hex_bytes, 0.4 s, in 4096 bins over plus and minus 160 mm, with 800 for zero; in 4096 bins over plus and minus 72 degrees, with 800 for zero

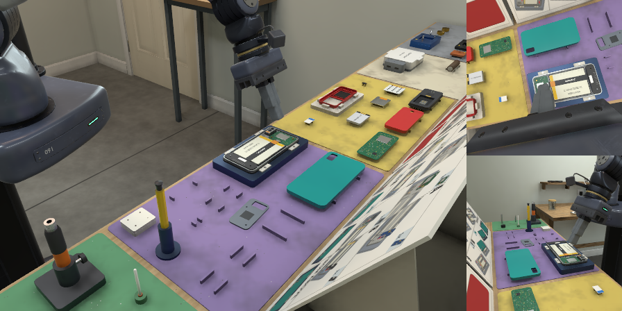R 83 371 712, 36 88 -30, -62 -1 -78, 0. Base. Camera 449, -1 55 83, 100 1 0

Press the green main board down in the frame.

68C75B8C07ED89F83EFF9800800800
